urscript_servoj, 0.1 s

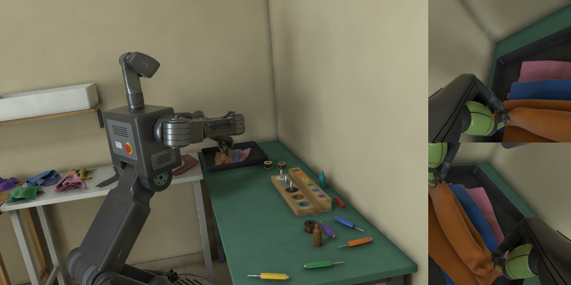R joints 81 -3 -97 78 -139 88 -77, 535 86 61, 8 0 -100, 96 -28 8, 0, tips 14 40 124, 18 50 125, 6 44 71, -10 41 63, -22 39 57. L joints 72 42 -81 76 -122 43 -148, 653 230 57, 11 -6 -99, -97 20 -11, 0, tips 16 -39 125, 19 -52 126, 6 -45 62, -10 -43 56, -22 -42 51. Torso joints 351. Base. Camera -655 -1244 663, 62 73 -29, 74 -67 -12
servoj([1.4077, -0.0466, -1.7007, 1.3609, -2.4287, 1.5306, -1.3436]) # right
rq_move(255) # right
set_thumb([0.014, 0.040, 0.124]) # right
set_index([0.018, 0.050, 0.125]) # right
set_middle([0.006, 0.044, 0.071]) # right
set_ring([-0.010, 0.041, 0.063]) # right
set_little([-0.022, 0.039, 0.057]) # right
servoj([1.2629, 0.7386, -1.4178, 1.3249, -2.1214, 0.7575, -2.5860]) # left
rq_move(255) # left
set_thumb([0.016, -0.039, 0.125]) # left
set_index([0.019, -0.052, 0.126]) # left
set_middle([0.006, -0.045, 0.062]) # left
set_ring([-0.010, -0.043, 0.056]) # left
set_little([-0.022, -0.042, 0.051]) # left
set_torso([0.351])
set_base([0.000, 0.000, 0.0000])

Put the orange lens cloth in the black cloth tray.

set_thumb([0.015, 0.037, 0.123]) # right
set_index([0.017, 0.057, 0.126]) # right
set_middle([0.007, 0.044, 0.072]) # right
set_little([-0.021, 0.039, 0.058]) # right
servoj([1.2651, 0.7367, -1.4173, 1.3220, -2.1187, 0.7592, -2.5885]) # left
set_thumb([0.017, -0.059, 0.117]) # left
set_index([0.020, -0.033, 0.118]) # left
set_middle([0.006, -0.045, 0.063]) # left
set_base([0.000, 0.000, -0.0003])
